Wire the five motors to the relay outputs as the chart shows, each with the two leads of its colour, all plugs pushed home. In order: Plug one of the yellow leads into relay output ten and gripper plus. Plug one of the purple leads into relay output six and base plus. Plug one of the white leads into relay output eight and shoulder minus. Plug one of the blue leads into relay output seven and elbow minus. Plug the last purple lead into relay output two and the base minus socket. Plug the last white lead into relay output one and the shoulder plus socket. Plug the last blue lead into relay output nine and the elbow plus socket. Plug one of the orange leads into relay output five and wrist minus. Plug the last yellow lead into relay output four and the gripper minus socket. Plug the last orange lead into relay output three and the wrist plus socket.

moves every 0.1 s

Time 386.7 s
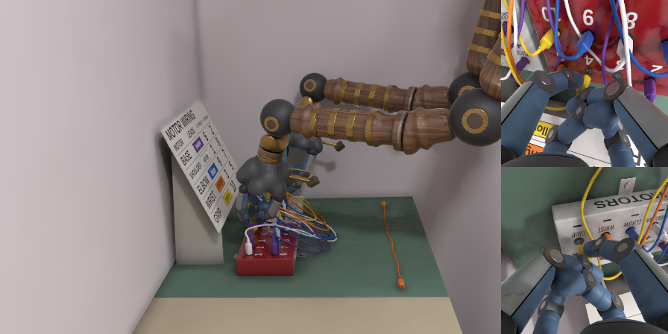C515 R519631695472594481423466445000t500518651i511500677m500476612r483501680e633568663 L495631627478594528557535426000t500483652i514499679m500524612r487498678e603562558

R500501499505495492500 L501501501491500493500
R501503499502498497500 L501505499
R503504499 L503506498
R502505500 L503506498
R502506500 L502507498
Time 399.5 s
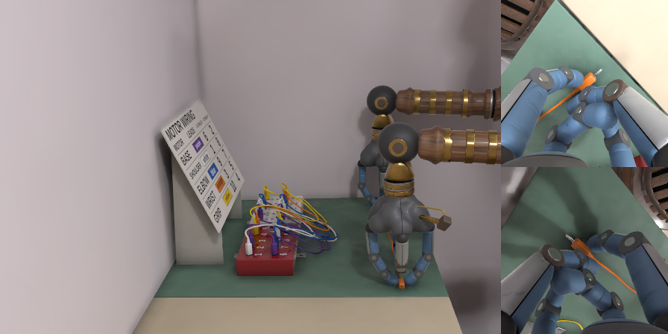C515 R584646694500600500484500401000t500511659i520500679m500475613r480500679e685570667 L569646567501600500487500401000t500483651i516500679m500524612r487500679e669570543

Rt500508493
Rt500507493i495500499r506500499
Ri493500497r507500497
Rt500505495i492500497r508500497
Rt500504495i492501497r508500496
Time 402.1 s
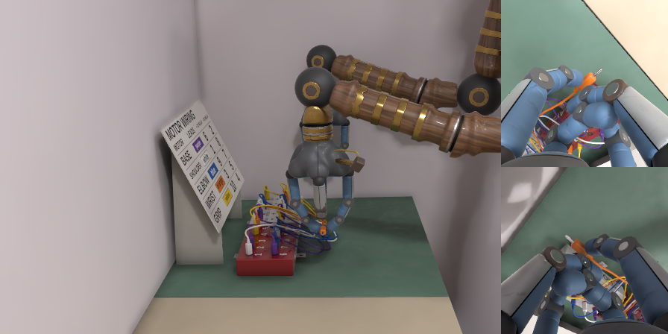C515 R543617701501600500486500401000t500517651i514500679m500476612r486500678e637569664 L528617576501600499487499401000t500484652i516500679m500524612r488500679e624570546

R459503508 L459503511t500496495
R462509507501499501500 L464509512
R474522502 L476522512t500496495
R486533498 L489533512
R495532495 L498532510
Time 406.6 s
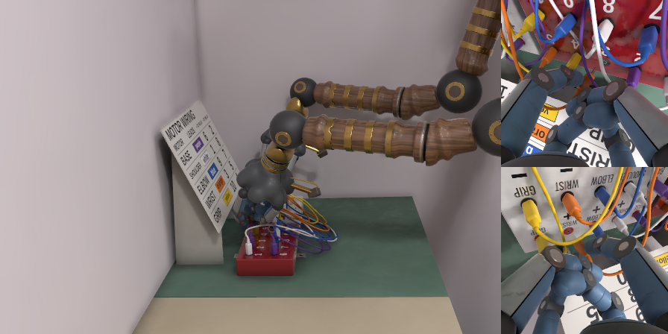C515 R503627685456583466434444449000t500517651i514500679m500476612r487500678e627567661 L492628620466583544551556434000t500482649i516501679m500524612r488500678e614567552

hold
hold
R501499500
L501500499
L503501497
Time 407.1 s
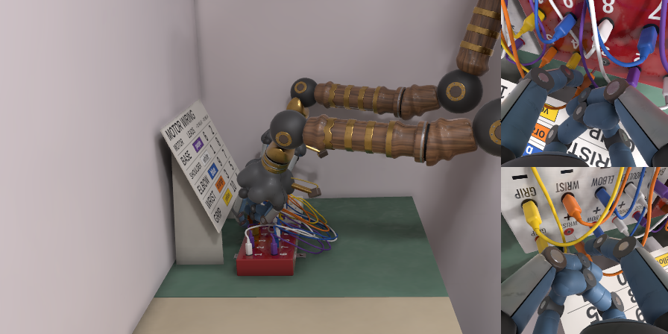C515 R503628685456583466434445449000t500517652i514500679m500476612r487500678e627567661 L492628620466583544551556434000t500483650i516501679m500525611r488500678e614567552

L505502494
L506501492
L506501493
hold
hold
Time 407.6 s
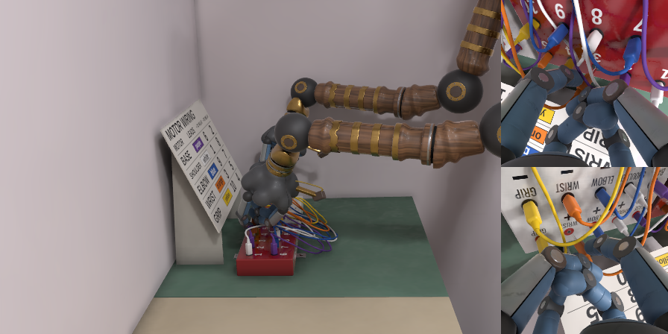C515 R503627685456583466434445449000t500517651i514500679m500476612r487500678e627567661 L495629617466583544551556435000t500483649i516501679m500524612r488499678e617568550

hold
R500502500 L502500499
R499505501
R498505501 L501501499
R497503500 L499502500
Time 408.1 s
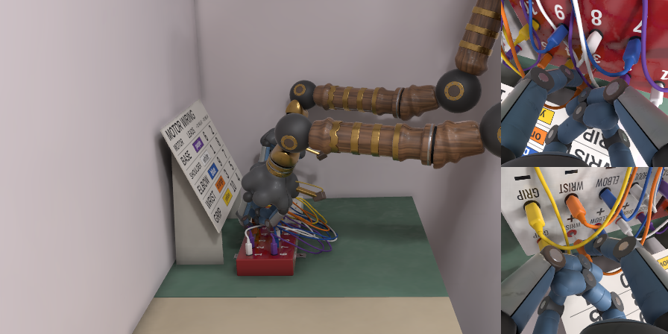C515 R502630686456583466434445449000t500517652i514500679m500476612r487500678e626566662 L495630617466583544551556434000t500482650i516501679m500524611r488499678e617568550

R497501499 L498502500
R497500498 L497501501
R498501498 L498500501
R500501499 L499500500
R505501502 L502501495
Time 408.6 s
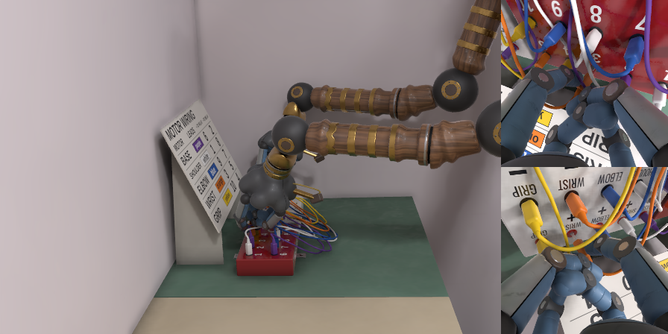C515 R501631686456583466434445449000t500517651i514500679m500476612r487500678e624566662 L493631618466583544551556434000t500483650i516501679m500524612r488500678e615567551

R509500505 L505501492499500500500
R507500503503500495500e492497497 L504501495495500497500
R502500499507500490500e482493494 L501499499491500493500
R498499497509500488500 L498499501489500491500
R499499498509500488500 L498500501488500491500
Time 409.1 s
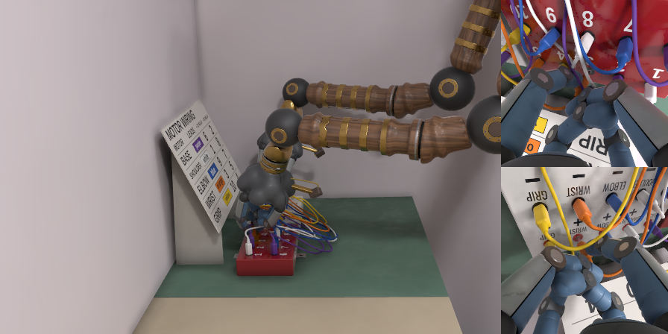C515 R503631687466590473429457445000t500517651i514501679m500476612r487501678e621564660 L494631616473590535555544429000t500482649i517500679m500524612r488499678e610565553

R499499498509500488500 L499499501488500491500
R500500498509500489500 L500499501488500492500
R500502499506500493500 L501500501492500495500
R501504499 L501502500
R502506500 L502505499500500499500
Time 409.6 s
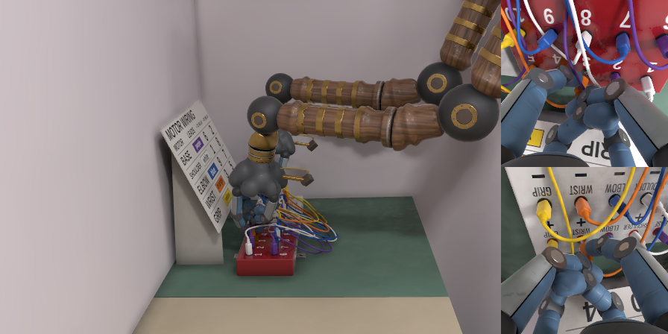C515 R502631687479597484424474441000t500517650i514501678m500476612r487501678e614561658 L494632616484597520559526424000t500482648i517500679m500525611r488500678e600560558

R503508500 L503506498
R503506501 L502506497
R503506501 L502506497
R503506501 L503505498
R504506501 L503505498
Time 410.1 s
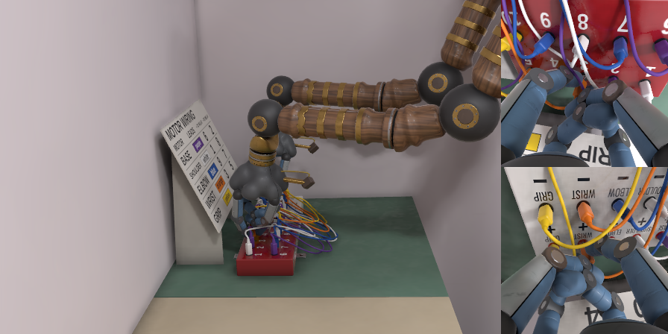C515 R503633687479597484424474441000t500519648i514501678m500476611r487501678e614561659 L494633616484597521559526424000t500481646i516500679m500524611r488500678e600560558

R503505501
hold
hold
hold
Lt500505508i505500500r496500500
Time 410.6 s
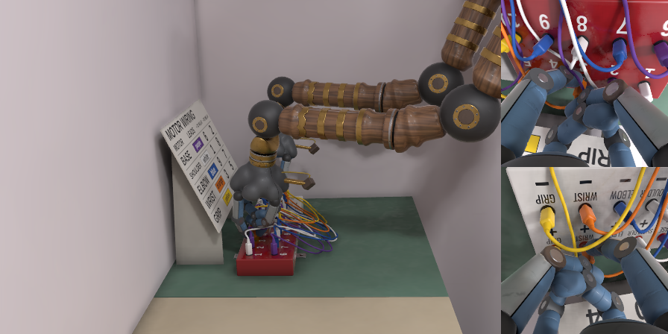C515 R503634687479597484424474441000t500519649i514501678m500476611r487501678e615561659 L494634616484597521559526424000t500481647i517499679m500524611r488500679e600560557

L502503499
Lt500505508r495500500
Lt500504507i502500500r495500500
Lt500504507i500501500r495500500
Lt500504508r497500501
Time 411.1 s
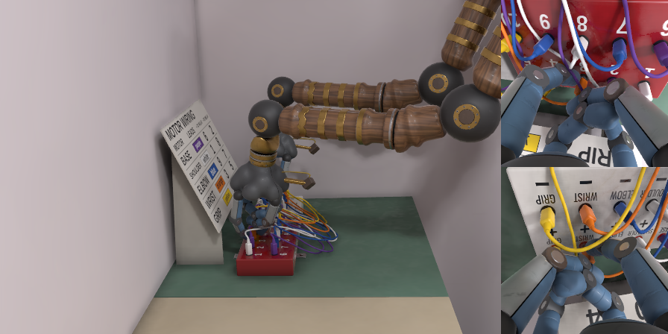C515 R503634687479597484424474441000t500519648i514501678m500476611r487501678e615561659 L494634615484597521559526424000t500483651i520499679m500525612r481500678e600560557

Lt500504507
Lt500503504
Lt500506504
Lt500505503
Lt500503504
hold
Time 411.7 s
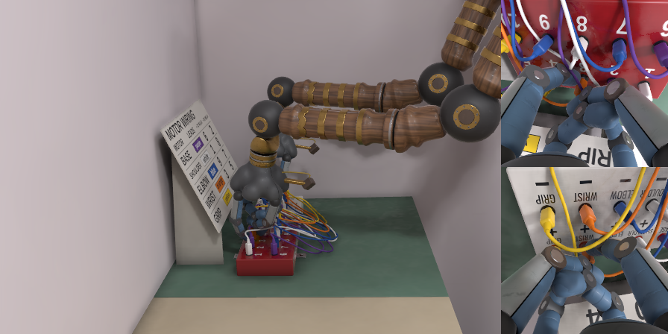C515 R503634687479597484424474441000t500519648i514501678m500476611r487501678e615561659 L494634615484597521559526424000t500484649i520499679m500525612r480500679e600560557

R502503500
Rt500494508i504500500r496500500
Rt500494509 Lt500503505
Rt500495508i505500500r495500500 Lt500503506
Rt500493507i505500500r495500500
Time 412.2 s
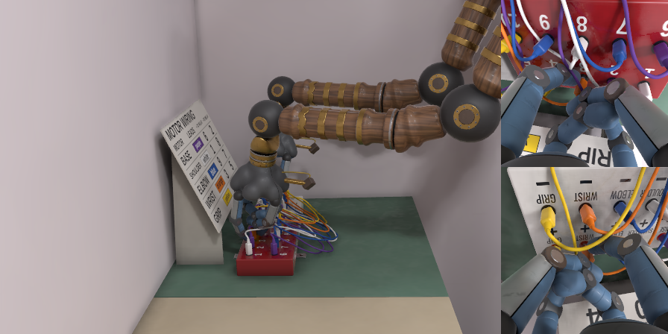C515 R503634687479597484424474441000t500517651i518501678m500476612r482501678e615561659 L494634615484597521559526424000t500483650i520499679m500525612r480500679e600560557

Rt500493505i502500500r498500500 Lt500503507
Rt500494503 Lt500504507
Rt500494503i499500500 Lt500504507
Rt500495505 Lt500504507
Rt500498506
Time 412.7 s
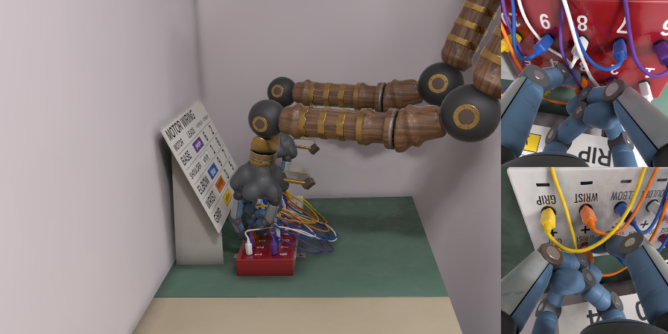C515 R503634687479597484424474441000t500515648i519501678m500474612r481501678e615561659 L494633616484597521559526424000t500483652i520499679m500524612r480500679e600560557

Rt500499506i500499501r500499501 Lt500506505
Lt500506504
Rt500498506 Lt500506504
Rt500498506 Lt500505504
Rt500497507 Lt500503504
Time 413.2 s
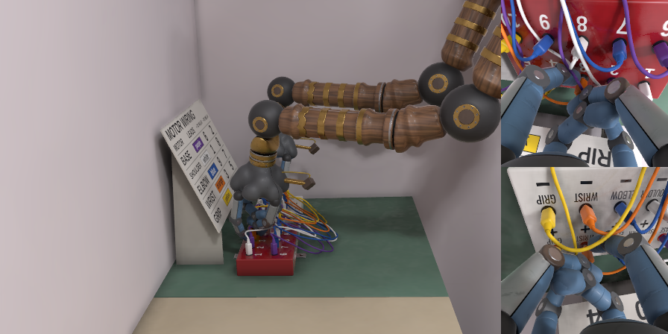C515 R503634688479597485424474441000t500516650i520500679m500475612r481500679e615561659 L494634615484597521559526424000t500485649i520499679m500525612r480500679e600560557

Rt500495510r499500500 Lt500502504
Rt500491515 Lt500502507
R502505500t500487518 L501505499
R502508499t500484519 L501508499t500503507
R501511499t500485513 L501510500t500505509
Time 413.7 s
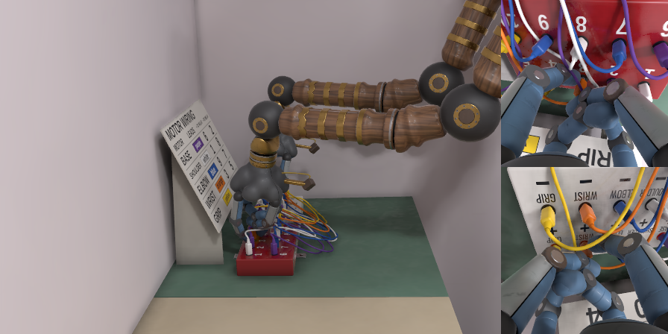C515 R503633687479596485424474441000t500514658i519500679m500476612r480500679e614561659 L494634615484597521559526424000t500483649i520499679m500524612r480500679e600560558

R501512499t500486509 L501510500t500509513
R501514500t500488506 L502511499t500514517
R503513500t500488506 L502510498t500518519
R503511501t500488506 Lt500522522
R503509501t500490505 L503510497t500526524
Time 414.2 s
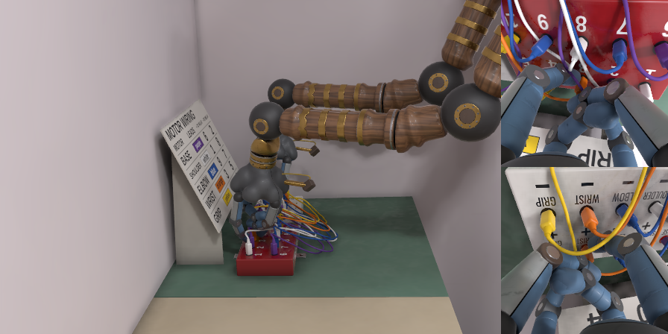C515 R503635688479597484424474441000t500513648i519500679m500474613r480500679e614561659 L494634616483596521559527424000t500484654i520500679m500525612r480500679e600560557

R503507500500500499500t500491507 Lt500529524
R502506500t500493510 L503512498t500530524
R501506500t500495512i501499500 L503513499t500530524
R501503499t500497513i502498500r501500500 L503511499
R501493499t500500511 L503501498t500529523
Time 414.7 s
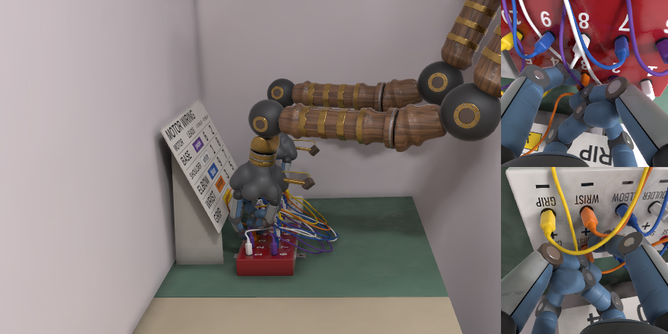C515 R503635687480597484424474441000t500514651i520499679m500474613r480500679e614561659 L494633616483596521559527424000t500489660i520500679m500525612r480500679e600560558

R501482499t500500511i501500500 L504490498
R504473499t500498508i499501500r499500500 L507481496t500523517
R508469498i499501500r499500500 L511476495t500510507
R512473497t500499501 L514477495t500494496
R513481496 L513482497t500484490
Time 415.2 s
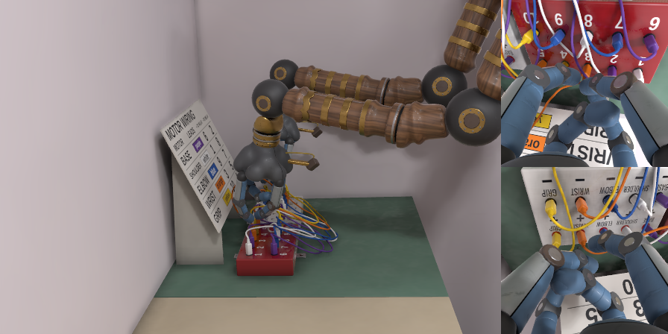C515 R507622687480597485424475441000t500510662i520500679m500475613r480500679e617563658 L498622615484597520560526424000t500500671i520500679m500526613r480500679e603562556

R508492497t500500501 L508492499t500487491
R502498499t500501500 L502498500t500493496
Rt500503496 Lt500496497
Rt500503496 Lt500496495
Rt500503496 Lt500497496
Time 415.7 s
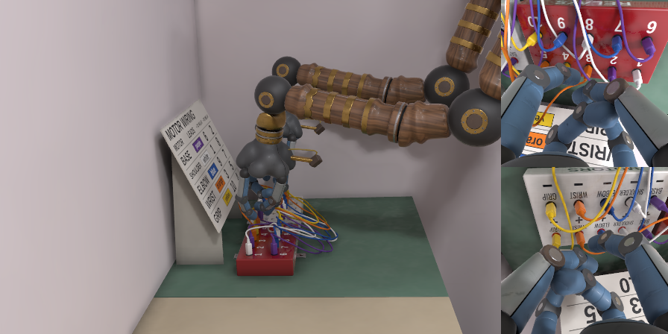C515 R507621687480597484424475441000t500510661i520500679m500475613r480500679e618563658 L499621615485597520560525424000t500491663i520500679m500525613r480500679e604562556

R502499499t500503497 Lt500497496
L502498499t500497496
R502499499t500502498 L502498499
Lt500498498
hold
Rt500501500 Lt500499500
hold
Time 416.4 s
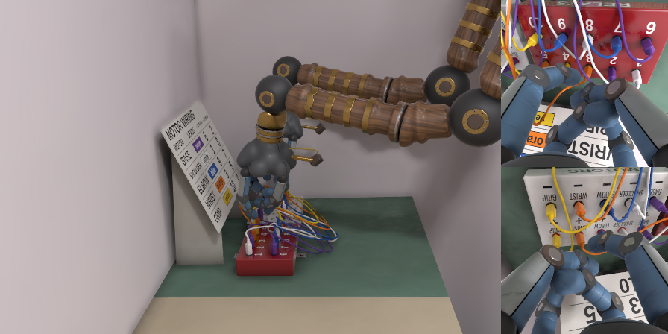C515 R508621687480597484424475441000t500512659i520500679m500475613r480500679e619563658 L499621615485597520560526424000t500488660i520500679m500525613r480500679e604562556

R504489499t500500501 L503489498t500500501
R508470498t500500501 L508469497
R519465497t500500501e506502496 L519464492t500500501
R535477495t500500502 L535477486t500500501
R547489494t500501500 L546490483
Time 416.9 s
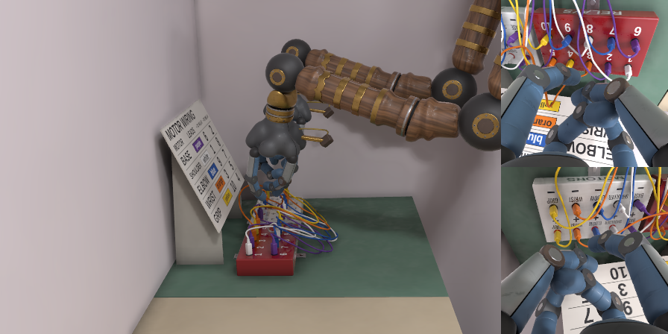C515 R516609686479597485424474441000t500509663i520500679m500475613r480500679e625566658 L507609612484597521560526424000t500490663i520500679m500525613r480500679e611565554

R551494494t500503496 L549495482t500497497
R550496493t500503496 L549496482t500497495
R549497493t500503496 L548497481t500497496
R549497494 L547497481
R550496494 L548497481
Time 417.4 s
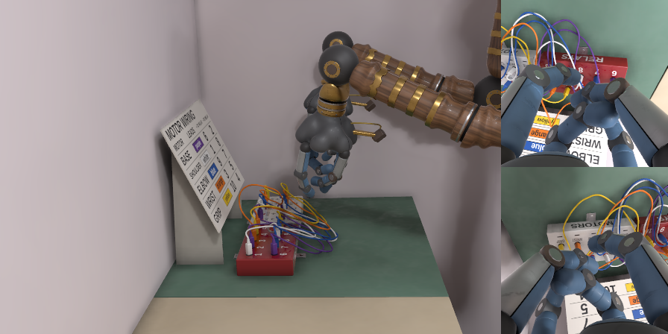C515 R543606683479597485424474441000t500511660i520500679m500475613r480500679e652572664 L534606602484596521559526424000t500489660i520500679m500525613r480500679e635571547

R545496494 L543497483
R535497495 L534498487
R521499497 L521499492
R509501499t500501500 L508500496t500499500
hold
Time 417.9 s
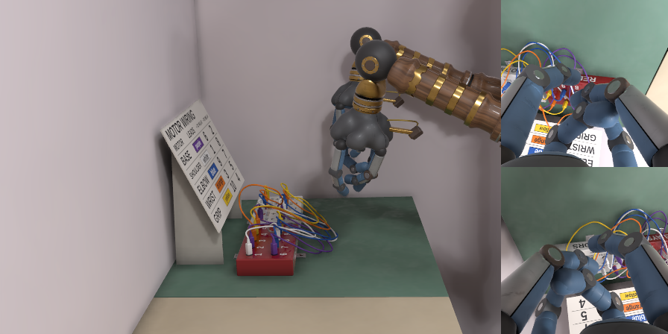C515 R559604681479597485424474441000t500511660i520500679m500475613r480500679e668572669 L549604597484596521559526424000t500488659i520500679m500525613r480500679e649572543

Rt500500501 Lt500500501
Lt500500501
Rt500500501 Lt500500501
Rt500500501 Lt500500501
L502500500
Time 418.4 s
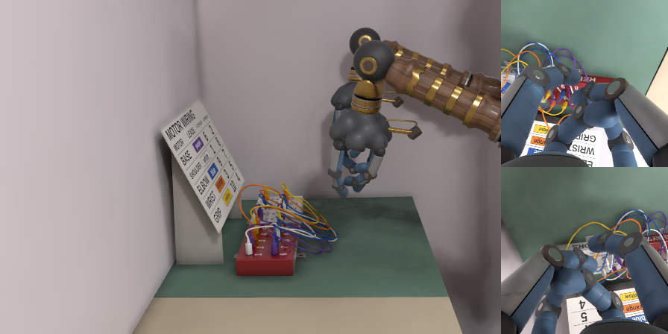C515 R559605681480597484424475441000t500510662i520500679m500475613r480500679e668572669 L549605597484597520560526424000t500490662i520500679m500525613r480500679e649572543

Rt500503497 Lt500497496
Rt500504496
Rt500503496 L501500499
Lt500498498
hold
hold
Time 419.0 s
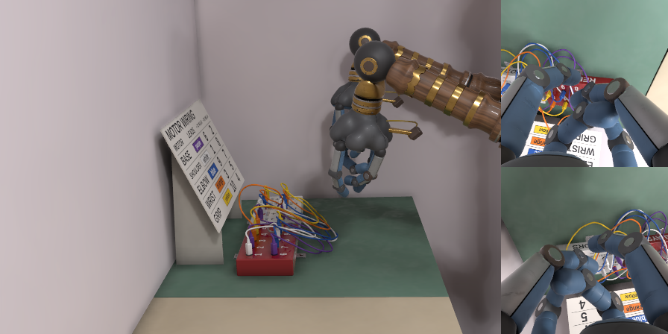C515 R559605681480597484424475441000t500511660i520500679m500475613r480500679e668572669 L549605597485597520560526424000t500488659i520500679m500525613r480500679e649572543

hold
Lt500499500
hold
Rt500501500
Lt500500501
Rt500500501
Rt500500501 Lt500500501
Rt500500502 Lt500500501
Rt500501500
Rt500503497 Lt500497496
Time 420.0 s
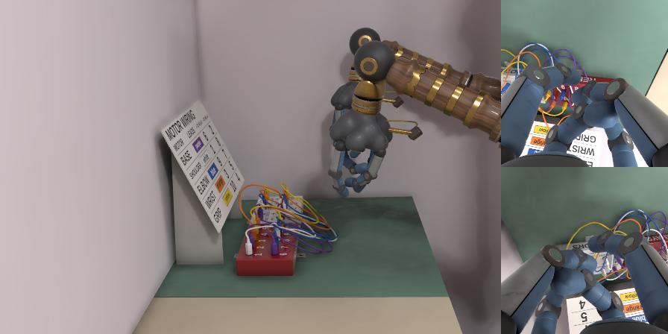C515 R559605682480597484424475441000t500509664i520500679m500475613r480500679e668572669 L549605597485597520560526424000t500491664i520500679m500525613r480500679e649572543

Rt500503496
Rt500503496
hold
Rt500502498
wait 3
Rt500501500 Lt500499500
hold
Rt500500501 Lt500500501
Rt500500501 Lt500500501
Rt500500501 Lt500500501
Rt500500501 Lt500500501
hold
Rt500503497 Lt500497496
Rt500504495
done
